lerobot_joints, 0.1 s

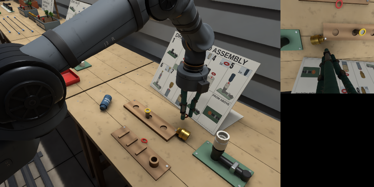R joints 59 -44 64 71 -14 53 123, 588 -259 63, 0 0 -100, -46 89 0, 24. Torso joints 824. Base. Camera 45 -420 557, 67 46 -59, 55 -83 -2
{"j1.pos": 59.0, "j2.pos": -43.5, "j3.pos": 63.7, "j4.pos": 70.9, "j5.pos": -14.0, "j6.pos": 52.8, "j7.pos": 123.1, "grip.pos": 19, "t1.pos": 824.3, "forward.pos": 0.0, "left.pos": 0.0, "turn_left.pos": 0.0}

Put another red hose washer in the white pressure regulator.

{"j1.pos": 61.6, "j2.pos": -41.8, "j3.pos": 58.8, "j4.pos": 72.8, "j5.pos": -15.4, "j6.pos": 57.0, "j7.pos": 106.4, "grip.pos": 16, "t1.pos": 824.3, "forward.pos": 0.0, "left.pos": 0.2, "turn_left.pos": 0.0}
